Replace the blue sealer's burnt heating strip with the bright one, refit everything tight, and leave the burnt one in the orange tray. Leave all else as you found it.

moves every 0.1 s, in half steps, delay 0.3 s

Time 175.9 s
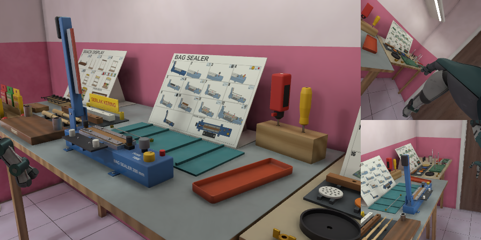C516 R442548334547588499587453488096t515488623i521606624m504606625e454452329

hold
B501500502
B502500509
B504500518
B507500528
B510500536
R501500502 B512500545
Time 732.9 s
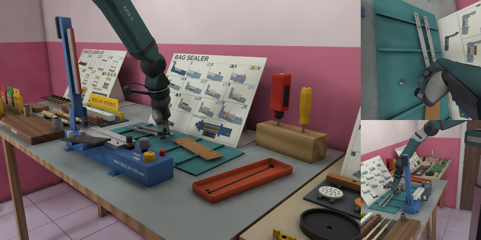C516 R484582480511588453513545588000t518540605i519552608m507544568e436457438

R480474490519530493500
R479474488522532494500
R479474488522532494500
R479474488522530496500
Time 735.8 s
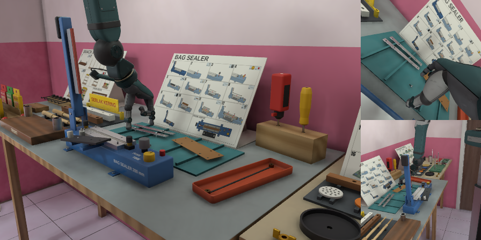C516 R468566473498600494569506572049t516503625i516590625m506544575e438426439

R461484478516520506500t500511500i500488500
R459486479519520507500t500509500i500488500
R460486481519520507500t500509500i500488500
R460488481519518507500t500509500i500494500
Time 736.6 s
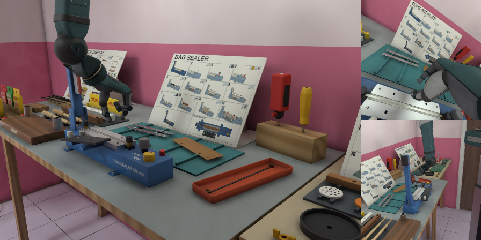C516 R452559465492598520586496550013t515526624i515563626m507544575e437421440

R459498488519516509500t501511498i501491497m500500499
R458498491520516510500t500497501i499506501
R460498490520516510500t500502500i500499500
R460498490520514510500t501510497i502491497m500500498
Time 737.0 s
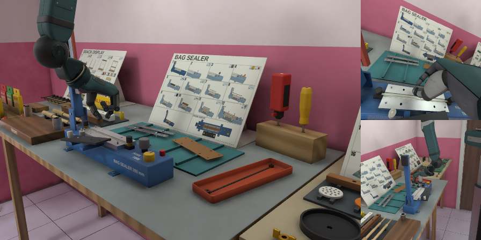C516 R443558463490593536593495537001t515534624i516556624m506544574e435425443

R460498490520514510500t500501500i500501500m500500501
R463500491520512510500t500497501i499506501
R471498494517510508500t499494502i498509503
R481500498
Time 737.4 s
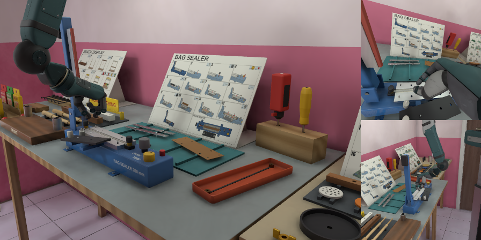C516 R436557461488587549596497528000t516539622i517552623m506544573e433429445

R493500499504502503500
hold
hold
R496510502499498498500
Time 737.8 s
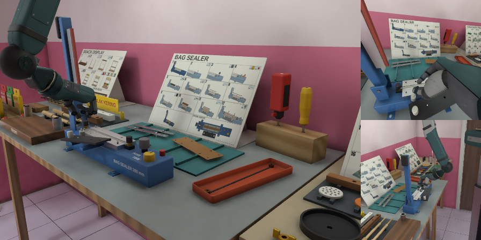C516 R431557461487581557597500523004t515533624i516561626m507544574e431434447

R493520503501496497500
R491524504
R491524504504498498500
R492526506504498498500
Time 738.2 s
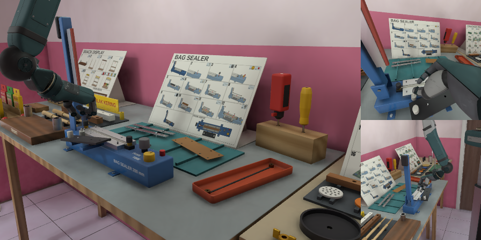C516 R430558461487581557597499523004t515533624i515561626m507544574e431435447

R491526504502498499500
R495524503
R498522501
R502514499
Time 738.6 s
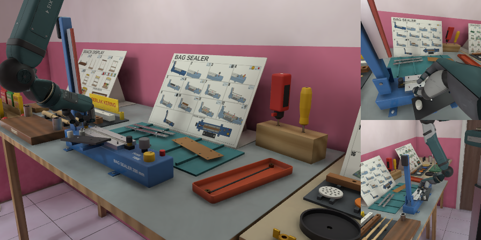C516 R428564462486580559597498525004t515533624i515561626m507544574e429443448

hold
hold
hold
hold
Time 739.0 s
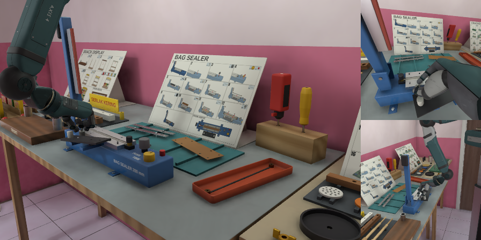C516 R428567462486580559597498525004t515533624i515561626m507544574e428446448

R498498501
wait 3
Rt500505500i501494500
hold
Rt500505500i501493500
Rt500505500i501494499
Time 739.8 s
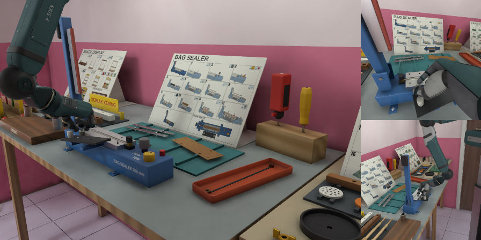C516 R428566462486580559597498525004t515533624i515561626m507544574e428445448

hold
Rt500503499i500495498m500500499
Rt500504498m500500497
hold
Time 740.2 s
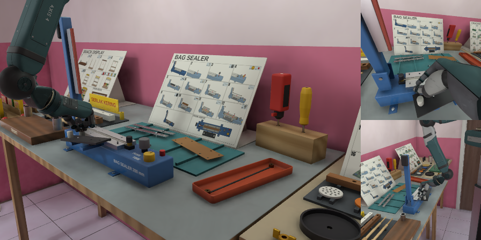C516 R428566462486580559597498525000t515537625i516555626m507544574e428445448

Rm500500497
Rm500500497
hold
R500498500
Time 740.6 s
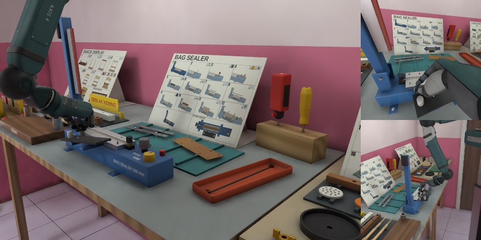C516 R428566462486580559597498525000t515538624i516554626m507544572e428445448

R500496500
R500492500
R499488498
R499486498
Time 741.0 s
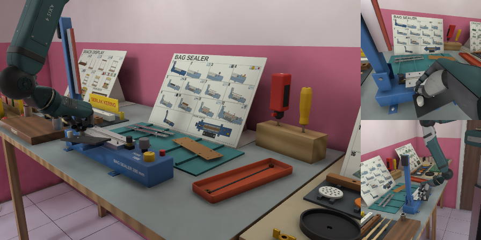C516 R428566462486580559597498525000t515538624i516554626m507544569e428445448

R499486498
R501488502
R503490501
R503494501
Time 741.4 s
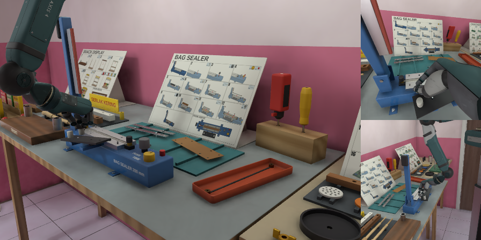C516 R428563462486580559597498525000t515538624i516554626m507544569e429443448

hold
hold
hold
R508500498500502500500
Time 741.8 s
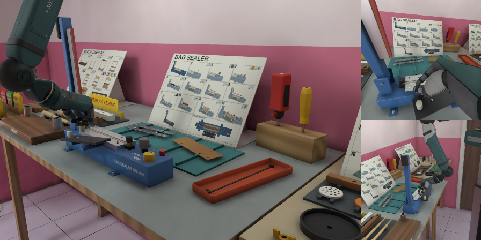C516 R428562462487580559597498525000t515538624i516554626m507544569e429441448

R518500496500504500500
R526500494500508500500
R530500493500508500500
R532500492500508500500
R530500493500508500500
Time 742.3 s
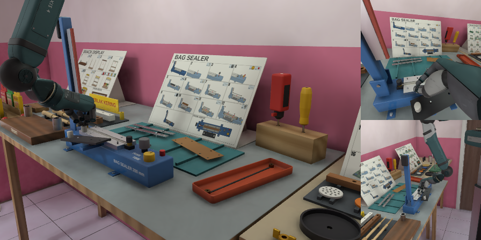C516 R431562462488580559597498523000t515538624i516554626m507544569e430441447

R522504494
R514508498499504498500
hold
hold
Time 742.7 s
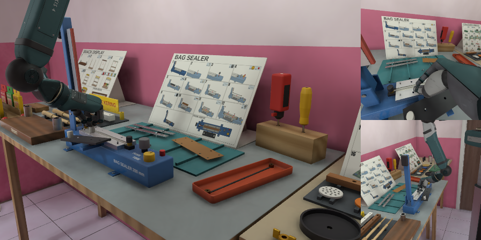C516 R437562460491580560598498517000t515538624i516554626m507544569e434440444

R499500498500500500500
hold
R500500500
hold
Rt501503499i500497499m500500499
Rt500501500i500499500
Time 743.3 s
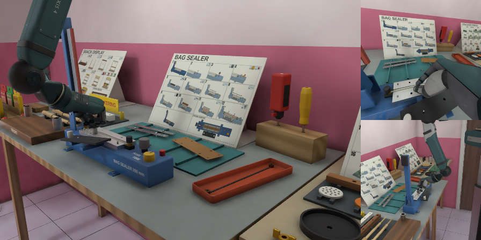C516 R438563460492580560599498517000t515538624i516554626m507544569e435441443

Rt500499500i500501500m500500501
Rt500497500i500503500m500500501
Rt500495500i499505500
Rt500493500i499509499m500500502
Rt500496500i499506500
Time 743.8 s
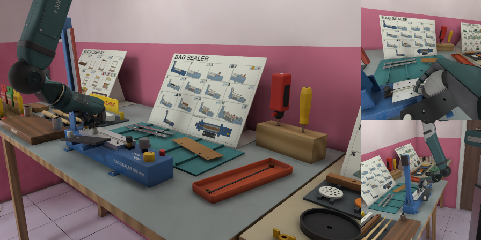C516 R438563460492580560599498517000t515537624i516555626m507544569e435441443

Rm500499503
Rm500500502
Rm500500502
hold
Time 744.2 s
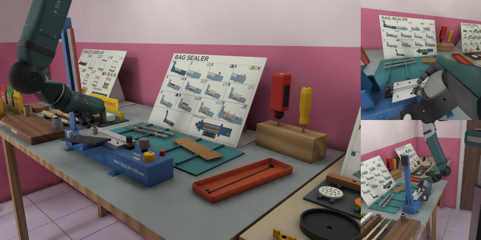C516 R438563460492580560599498517007t515531624i515562626m507543572e435441443

Rm500500501
hold
R500498500
R502488499
R501478497
R503472496500502500500
R503474496
R502482499
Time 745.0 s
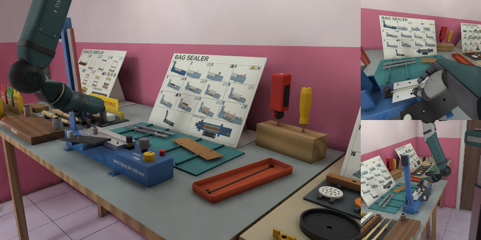C516 R438563460492580560599498517007t515531624i515562626m507544574e435440443

hold
hold
hold
R501498493493494494500t500489500i500512500
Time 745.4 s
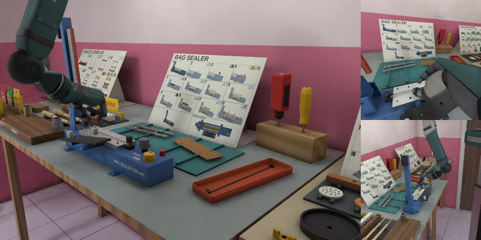C516 R438558459492580560599498516007t515531624i515562626m507544574e435435443

R502498486484488490500t500477500i499524500
R503498483480486490500t500477500i500523500
R504500485480486490500
R503500483480484490500
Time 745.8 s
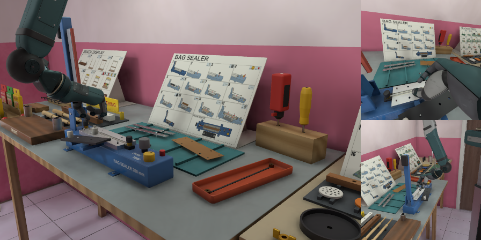C516 R438557458493582557598496518014t515526624i515568626m507544574e435435443

R503498483478484491500
R503498483478484491500
R503498483480482490500
R503498483480482490500
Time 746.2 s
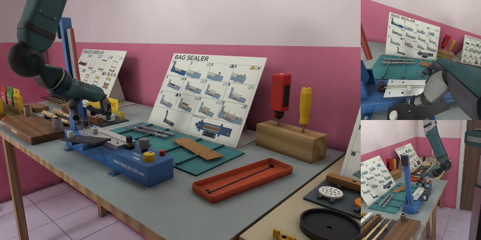C516 R439557454494591542595492531043t515507624i515587626m507544574e437430441

R503500483481482491500
R503500483481482491500
R503500483481482491500
R503500483481482493500
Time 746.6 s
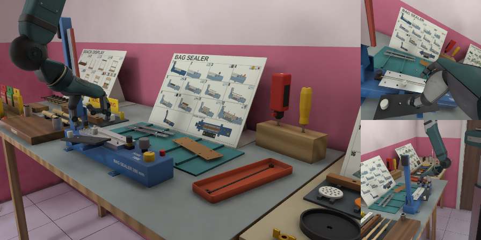C516 R440557450496596527589491544044t515506624i515587626m507544574e439427439

R503500483480482494500
R503498483481482493500
R503500483481480493500
R504502480481480493500
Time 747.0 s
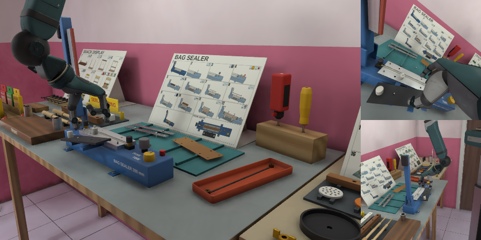C516 R441558446498599515583493555044t515506624i515587626m507544574e439425438

R508506479481482493500
R510510480485488496500
R514514482490494498500
R510510489
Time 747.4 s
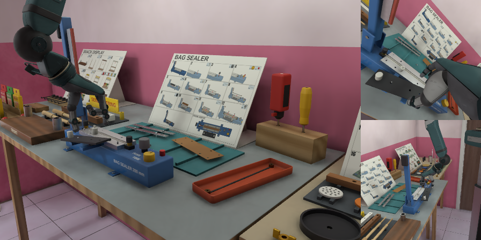C516 R441558442502600502575497566044t515506624i515587626m507544574e440422437

R504504494
hold
R499500498500500500500
R500502500
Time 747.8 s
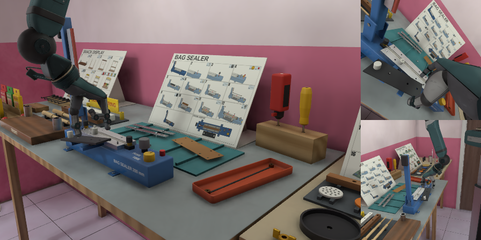C516 R444560439504600496572500569044t515506624i515587626m507544574e442422434

R500514500
R498528501
R496532500
R495528498
R497516499
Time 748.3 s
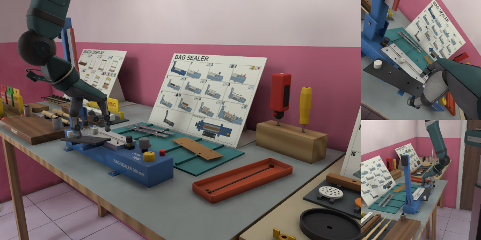C516 R443562439504600496572500569044t515506624i515587626m507544574e443424434

R499506498
hold
R500500500
hold
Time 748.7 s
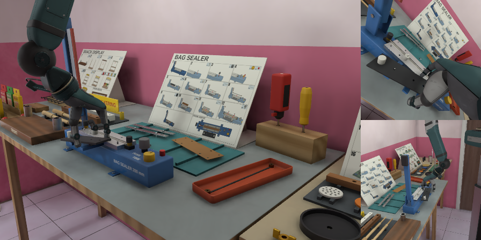C516 R443567438504600496572500569044t515506624i515587626m507544574e443430435

R499500498
R498500496
R496500495
R495500494
R497500493
R497500493
R497500493
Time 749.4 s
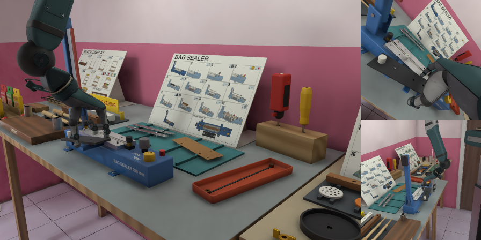C516 R442567438504600496572500569044t515506624i515587626m507544574e443430435

R497500493500502500500
hold
R498500496
R498500496
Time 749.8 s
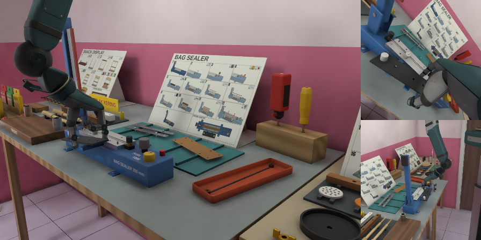C516 R442567437504600495572500569044t515506624i515587626m507544574e443430434

hold
hold
hold
hold
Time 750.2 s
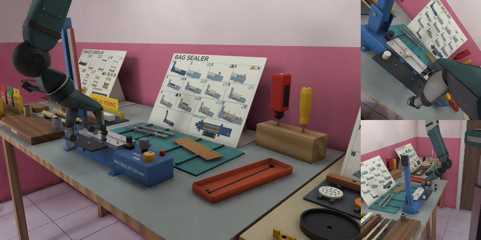C516 R441567436504600496573500569044t515506624i515587626m507544574e444431434

R500484500
R500468500
R503460501
R501464502
R501478502
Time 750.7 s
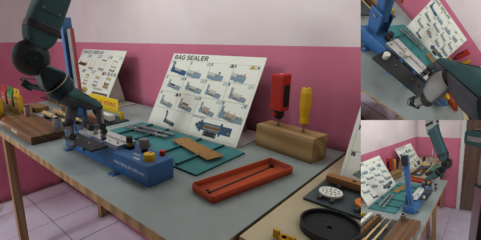C516 R441564436504600496573500569044t515506624i515587626m507544574e444428434

hold
hold
R500498504510510502500t500507500i500496500
R500498509517520503500t500513500i500490500
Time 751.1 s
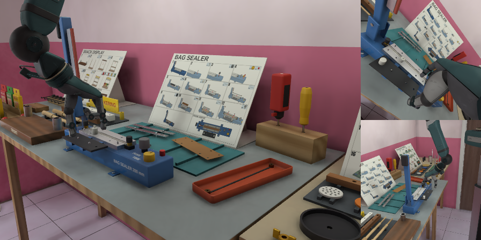C516 R441559436504600496573500569044t515506624i515587626m507544574e443422433

R499498512522524505500t500513500i500490500
R499498512522524505500t501511500i500489500
R500498513524522504500t501509500i500488500
R500498513524522504500t500508500i500494500
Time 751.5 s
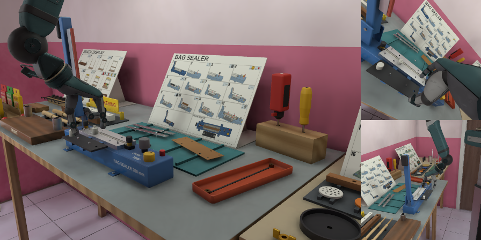C516 R441559438502600505580495560030t515516624i515579626m507544574e443424434

R499500512525522506500t500502500i500493500
R499500512525522506500t500503500
R499500512525520506500t500502499i500493498
R500498513525520506500t501512497i502486496m500500498
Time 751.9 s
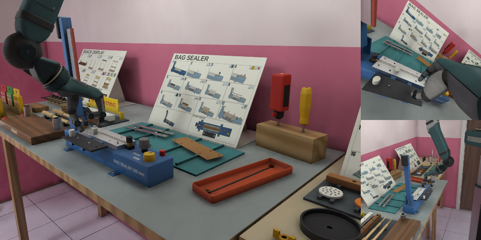C516 R441558441501598519588490547016t515525624i515570626m507544574e443427435

R499500512526520508500t500501500i500501500m499500501
R499500512526520508500
R499500512526518508500
R499500512526518508500
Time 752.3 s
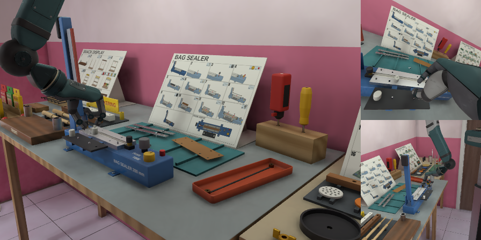C516 R441558444500593536594487531005t516531623i516559623m507544573e443432435

R498500514527518510500i500501500
R498500514527516510500
R497502517527516510500
R496504520527514510500
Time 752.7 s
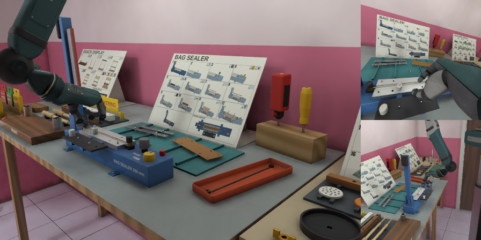C516 R441557447501585553598489516012t515528624i515566625m506544575e442437436

R493506528527510510500
R490508531524506509500
R489510534514500507500
R490508531505494502500
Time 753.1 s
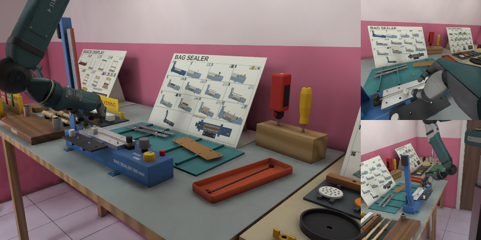C516 R440557451501574568600494504013t515527624i516566625m506544575e440442438

R493506519
R496502506
hold
hold
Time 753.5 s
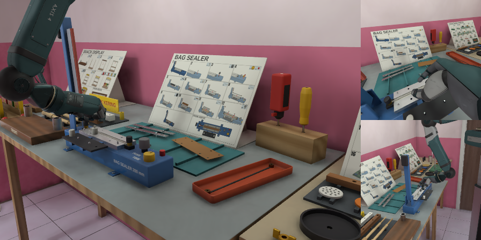C516 R438559458499567574600497505013t515527624i516566625m506544575e436446441

R499510503
R499522507500498500500
R499528507
R500528504
R501526502
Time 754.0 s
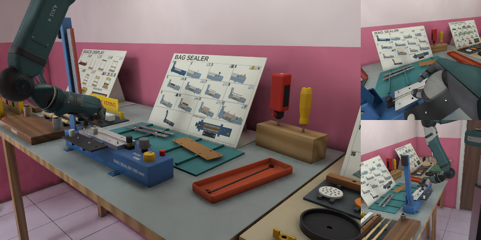C516 R438560458498567574600497505013t515527624i516566625m506544575e435447442

R500524500
R500516500
hold
R502500499
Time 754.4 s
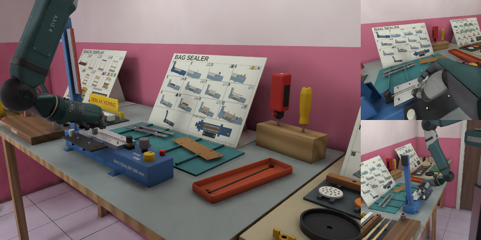C516 R438566460498567574600497506013t515527624i516566625m506544575e434453442

hold
hold
hold
Rt500505500i500495500
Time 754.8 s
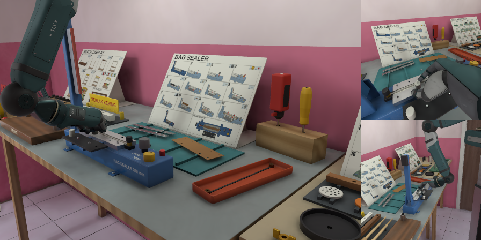C516 R438568460498567574600497506013t515527624i516566625m506544575e433454441

hold
hold
Rt500499500i500495500
Ri500495500
Ri500495500
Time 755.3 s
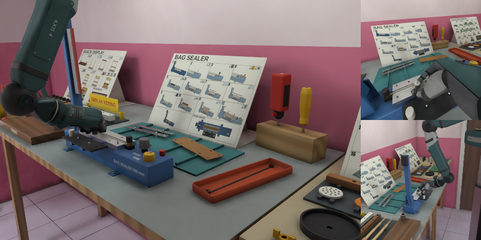C516 R438567459498567574600497506009t515529625i516562626m506544575e434454441

R500500500i500494500
Ri501494500
Rt500503499i500498499
Rt501508498i501496498m500500498
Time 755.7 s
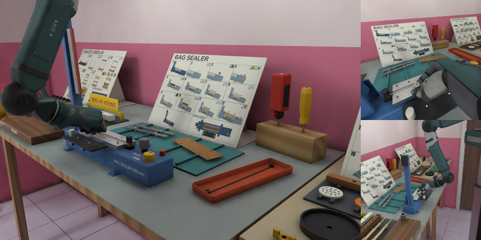C516 R438567460498567574600497506008t515528625i516557626m506544575e434454441

Rt501509498m501500497
Ri501495498
Rt500507499i501494498m500500497
Rm500500497
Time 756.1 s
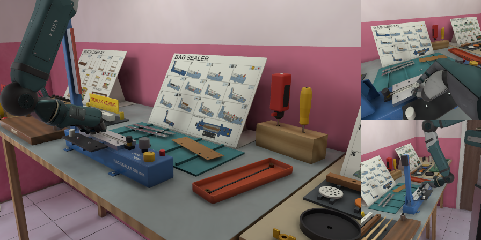C516 R438567459498567574600497506006t515529624i516556626m506544574e434454441

Rm500500497
R500498500
R500496500m500500497
R500494500
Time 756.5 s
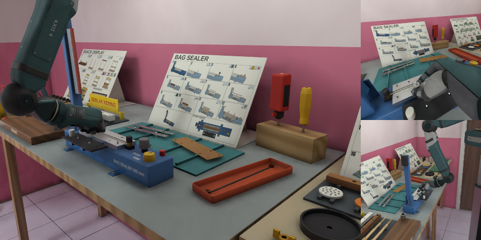C516 R438567459498567574600497506005t515529625i516556626m506544570e434454441

R500492500
R500490500
R500492500
R500494500
